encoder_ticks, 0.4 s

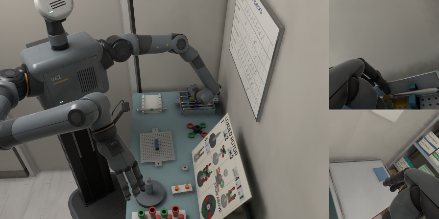R joints 87 51 -55 85 -113 85 -130, 628 -56 470, 0 0 -100, 100 0 0, 96, tips 17 -13 122, 29 106 124, 6 107 125, -18 107 121. L joints 13 83 -81 59 -97 78 -17, 69 680 24, -36 23 -91, 92 -8 -38, 1, tips 16 -34 123, 25 -59 124, 6 -45 64, -14 -43 56. Torso joints 845. Base. Camera 1101 -245 1175, -61 41 -67, 58 81 -2
3034,2632,1417,3015,758,3018,564,96,17,-13,122,29,106,124,6,107,125,-18,107,121,2198,2995,1129,2720,947,2935,1854,1,16,-34,123,25,-59,124,6,-45,64,-14,-43,56,845,0,0,2048

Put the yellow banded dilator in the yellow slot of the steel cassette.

3033,2633,1417,3015,758,3018,564,96,17,-13,122,29,106,124,6,107,125,-18,107,121,2205,3058,1134,2803,950,2953,1874,5,16,-33,123,25,-62,125,6,-45,63,-13,-43,56,845,0,0,2048
